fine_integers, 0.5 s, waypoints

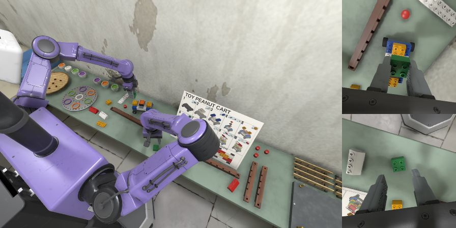R 382 -106 94, 0 1 -100, -55 83 1, 46. L 542 197 145, 1 0 -100, 89 45 1, 31. Base. Camera 87 -431 896, 49 36 -79, 58 -81 0
38183,-10561,9423,-9055,30070,93,4557,54206,19655,14547,16457,26720,90,3056,0,0,0

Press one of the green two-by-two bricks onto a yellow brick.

38232,-10491,9387,-9189,30025,100,4557,54043,19539,11347,16464,26723,84,0,4,0,-4
